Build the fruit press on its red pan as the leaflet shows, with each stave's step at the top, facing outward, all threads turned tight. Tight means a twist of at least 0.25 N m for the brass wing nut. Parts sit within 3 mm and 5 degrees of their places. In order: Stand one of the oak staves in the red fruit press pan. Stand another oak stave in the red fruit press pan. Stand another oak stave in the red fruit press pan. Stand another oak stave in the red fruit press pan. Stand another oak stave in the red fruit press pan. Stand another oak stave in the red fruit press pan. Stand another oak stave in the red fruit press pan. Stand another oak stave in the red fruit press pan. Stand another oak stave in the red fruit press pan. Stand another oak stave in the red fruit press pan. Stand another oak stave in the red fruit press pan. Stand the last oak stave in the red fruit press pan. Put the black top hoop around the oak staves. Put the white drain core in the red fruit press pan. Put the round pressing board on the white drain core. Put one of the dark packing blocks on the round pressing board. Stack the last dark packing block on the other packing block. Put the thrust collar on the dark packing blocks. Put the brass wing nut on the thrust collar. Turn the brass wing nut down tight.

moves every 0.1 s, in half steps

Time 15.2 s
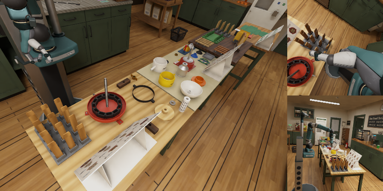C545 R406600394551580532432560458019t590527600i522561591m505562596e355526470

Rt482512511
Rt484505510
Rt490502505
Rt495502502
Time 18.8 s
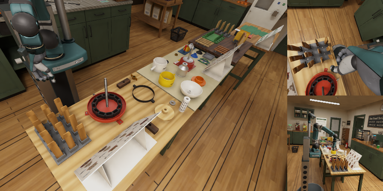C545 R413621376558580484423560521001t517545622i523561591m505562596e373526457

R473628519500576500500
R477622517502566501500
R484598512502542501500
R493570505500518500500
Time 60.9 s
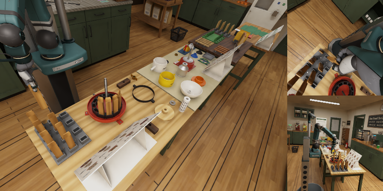C545 R397626367545580460441560553000t518554618i523562591m505563594e375526452

R500394500
R501394498500498500500
R504396500500494500500
R515398506500482500500
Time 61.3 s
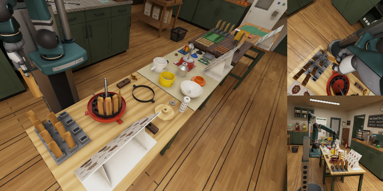C545 R397602367546580461439560551000t518554618i523562591m505563594e373526460

R529404514502464501500
R550424526502434501500
R570450535500408500500
R580474541500394500500
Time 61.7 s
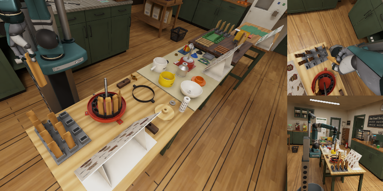C545 R409588374559580488422560516000t518554618i523562591m505563594e371527463

R581492544500390500500
R579500543500386500500
R578502542500386500500
R579502540500386500500
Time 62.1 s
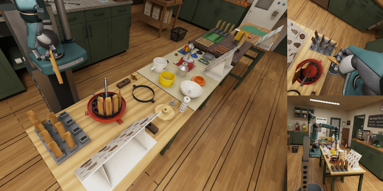C545 R425588385550580534434560455000t518554618i523562591m505563594e371526461

R580502538500386500500
R579500535498386499500
R579500535498386499500
R580502534500386500500
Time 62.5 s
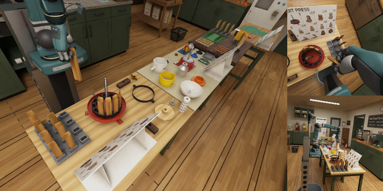C545 R439587393510580559487560421000t518554618i523562591m505563594e375526454

R583502533500386500500
R583502531500386500500
R583502531500386500500
R583502531500388500500
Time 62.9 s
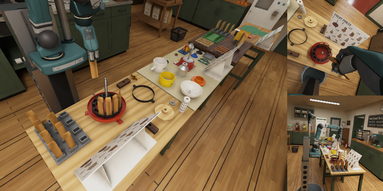C545 R454587400463579548548561437000t518554618i523562591m505563594e385528446

R586504530498388499500
R589504530499388497500
R589508530500388500500
R586526530500394500500
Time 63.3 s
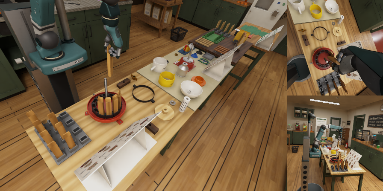C545 R471588404440580508579561490000t518554618i523562591m505563594e399531442

R579548526500404500500
R560574520500430500500
R537594512500458500500
R516606504499480497500
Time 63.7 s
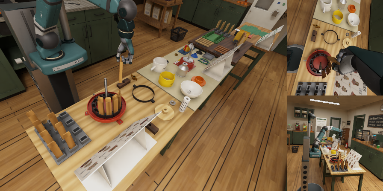C545 R482601407442579483576561524000t518554618i523562591m505563594e410536441

R504606500499492497500
R500606500
R500606500
R500606500
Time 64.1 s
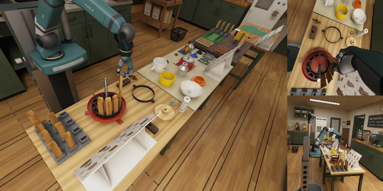C545 R482626407443580480575560526000t518554618i523562591m505563594e414538439

R499602502
R499584502
R500562500
R500534500
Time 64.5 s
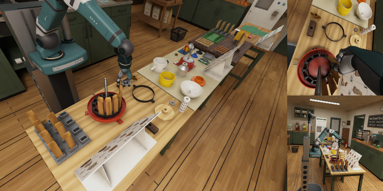C545 R482642407443580480575560526000t518554618i523562591m505563594e419542437

hold
hold
hold
hold
R499508497
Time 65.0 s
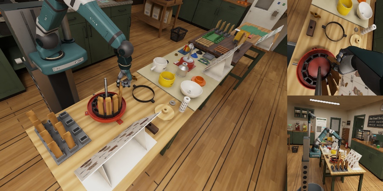C545 R482643407443580480576560526000t518554618i523562591m505563594e419542437

R498518496500502500500
R498524496
R499526497
R500526500
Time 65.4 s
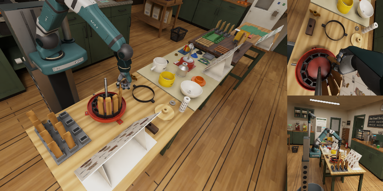C545 R482647406443580481576560525000t518554618i523562591m505563594e421543436

R496528502
R495528504
R494528503
R496518502
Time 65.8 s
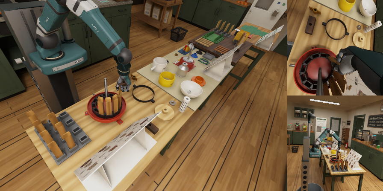C545 R481653407443580481576560525000t518554618i523562591m505563594e422545435

hold
hold
hold
Rt506481508
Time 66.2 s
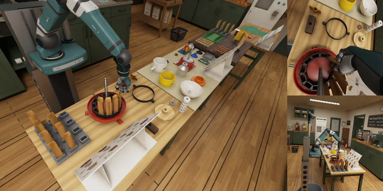C545 R481654407443580481576560525000t518554618i523562591m505563594e423545435

Rt505473509
Rt505470508
Rt500495502m500501500
Rt496512497i500501500
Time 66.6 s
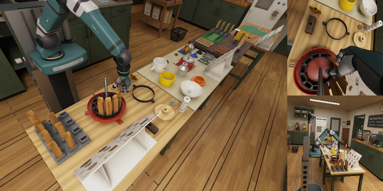C545 R481653407443580481576560525017t523530627i523561591m505563594e423545435

Rt494515497
Rt495509498
Rt497504499
hold
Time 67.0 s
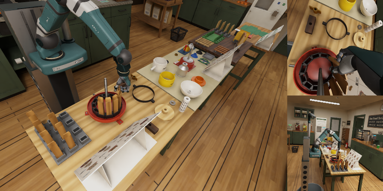C545 R481654407443580481576560525006t517542624i523562591m505564594e423545435

hold
R500476500t500501499
R500450500t500501499
R500422500t500502499
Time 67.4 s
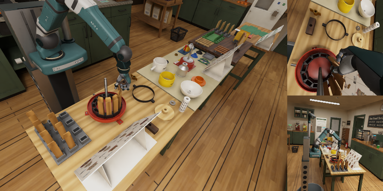C545 R481647407443580481576560525004t517544623i523562591m505564594e421543436

R498406499500502500500t500503499
R495398497500508500500t500503499
R486400492502520501500
R469412482501546503500
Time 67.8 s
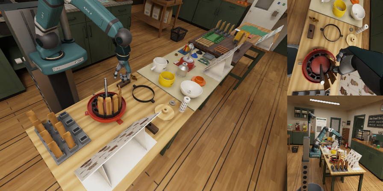C545 R479627406442580486578560518001t517547622i523562591m505564594e413538439

R451432472502572501500
R439462466500594500500
R433492464500604500500
R434508463502608501500
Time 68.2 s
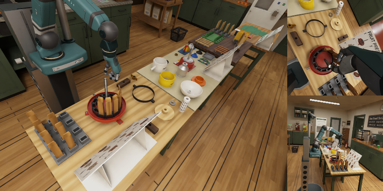C545 R467620401446580526572560465000t517548622i523562591m505564594e402533439

R434512463502608501500
R435514461500608500500
R438514460500608500500
R438514460500608500500
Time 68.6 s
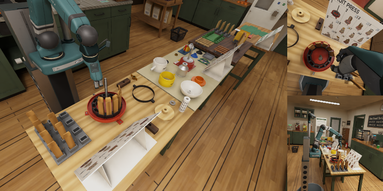C545 R455623394479580557527560425000t517548621i523562591m505564594e394530439

R439514458500608500500
R438514456500608500500
R439514454500608500500
R438514451500608500500
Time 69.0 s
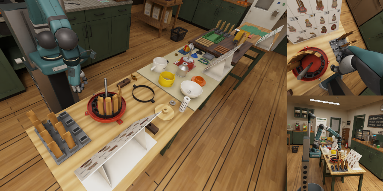C545 R445625386519580557474560424000t517548621i523562591m505564594e387529441

R438514451500606500500
R438514451500606500500
R437514448500606500500
R436514447500606500500
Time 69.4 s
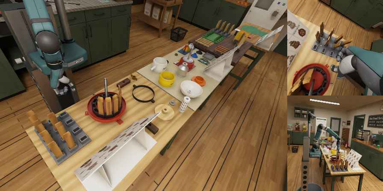C545 R432628373556580523426560470000t517548621i523562591m505564594e383528441

R435514445500606500500
R434514446500604500500
R432518445500604500500
R433530448500600500500
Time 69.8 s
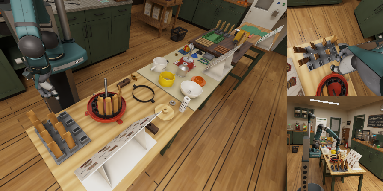C545 R418632361557580479425560527000t517548621i523562591m505564594e381528439

R439548454500590500500
R459572470500560500500
R479592484500530500500
R494596494500512500500
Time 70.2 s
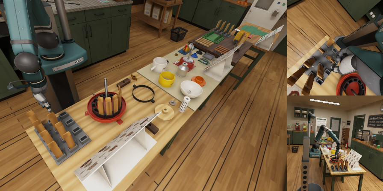C545 R410647354545580460440560553000t517548621i523562591m505564594e383531429

R498588499
R499572502
R499554502
R499530502
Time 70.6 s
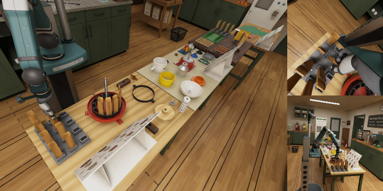C545 R410661354545580460441560554000t517548621i523562591m505564594e387536419

hold
hold
hold
Rt502508496
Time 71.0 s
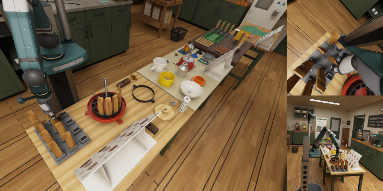C545 R410661354545580460441560553000t517548621i523562591m505564594e387536418

hold
Rt502507496
Rt501505497
hold
hold
Ri500499500m500499500
Rt500503498
Rt500502498
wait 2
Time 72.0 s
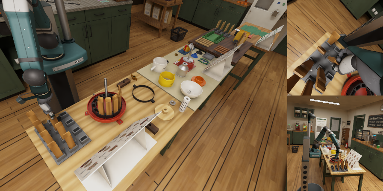C545 R410661354545580460441560553000t518554618i523562591m505563594e387536418

R500476500
R500450500
R500424500
R500408500
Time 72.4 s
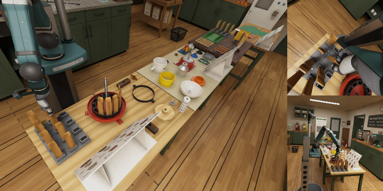C545 R410653355545580460441560553000t518554617i523562591m505563594e385533424

R501396498
R501392498
R500392500
R500392500
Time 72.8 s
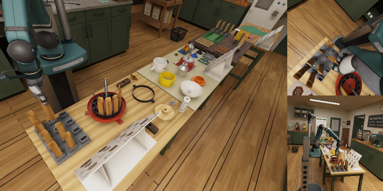C545 R410631355545580460441560553000t518554617i523562591m505563594e381529436

R501392498
R501392498
R503394499500496500500
R505394503500490500500
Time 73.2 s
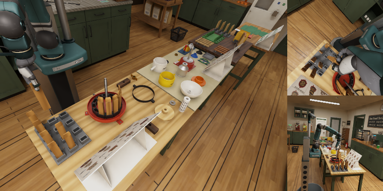C545 R410609355545580460440560553000t518554617i523562591m505563594e378527444

R515396513500474500500
R526406526500454500500
R541432542500428500500
R552460550500406500500
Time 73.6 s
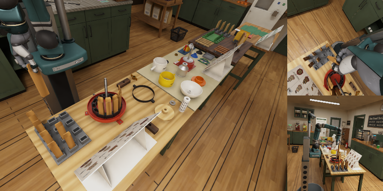C545 R416590360555580476427560532000t518554617i523562591m505563594e376526450

R556484555500396500500
R556494555500394500500
R554500556500394500500
R552500555500392500500
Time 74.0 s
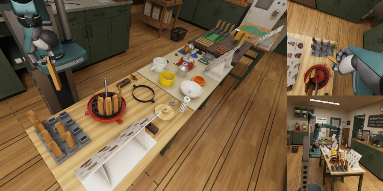C545 R427588373557580519425560474000t518554617i523562591m505563594e376526452

R551500552500392500500
R551500552500392500500
R552500550500390500500
R551500547500390500500
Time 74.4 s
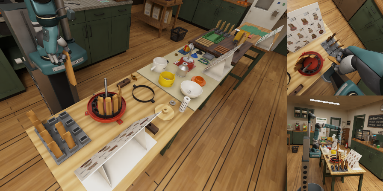C545 R437588386527580554464560429000t518554617i523562591m505563594e377526452

R552500546500388500500
R553500544500388500500
R555500545500388500500
R556500543500386500500
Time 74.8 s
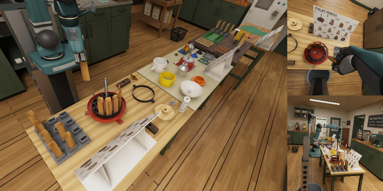C545 R445588394486580559518560422000t518554617i523562591m505563594e382527448

R557500541500386500500
R559500542500386500500
R561500542500386500500
R561502542500386500500
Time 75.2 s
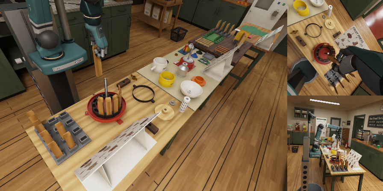C545 R456587403445580525573561468000t518554617i523562591m505563594e389528446

R563502543500386500500
R565504544500386500500
R567518545500388500500
R563538543500394500500
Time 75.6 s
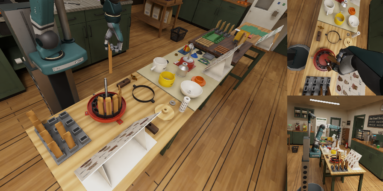C545 R468588409442580483576560523000t518554617i523562591m505563594e398530445

R549566535500416500500
R533590523499444497500
R515604511499472497500
R505608503500488500500
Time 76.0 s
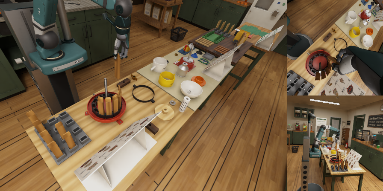C545 R478606414460580455554560559000t518554617i523562591m505563594e403532446

R502608501
R500608500
R500608500
R498604499
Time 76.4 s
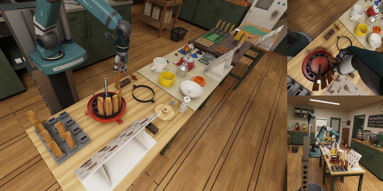C545 R478628414459580455552560560000t518554617i523562591m505563594e409535444

R500586500
R500564500
R499534502
hold
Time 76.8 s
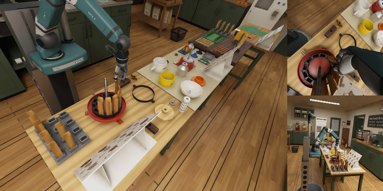C545 R478642414460580455552560560000t518554617i523562591m505563594e414538442

R498500499
hold
hold
hold
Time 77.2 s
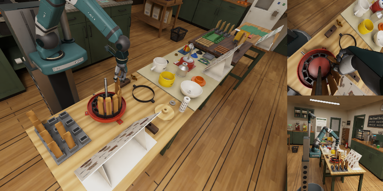C545 R478642414460580455553560560000t518554617i523562591m505563594e414538442

R499510497500498500500
R498520495500496500500
R498526495500496500500
R499526497
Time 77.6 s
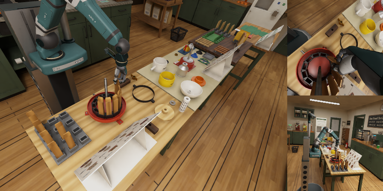C545 R478646413461580454551560561000t518554617i523562591m505563594e416539442

R499526502
R499528502501502498500
R496530502500504500500
R496530502500504500500
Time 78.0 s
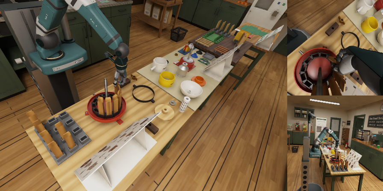C545 R477652414460580455552560560000t518554617i523562591m505563594e418540441

R497518501
R499508502
Rt502508496
Rt502510495
Rt502500501
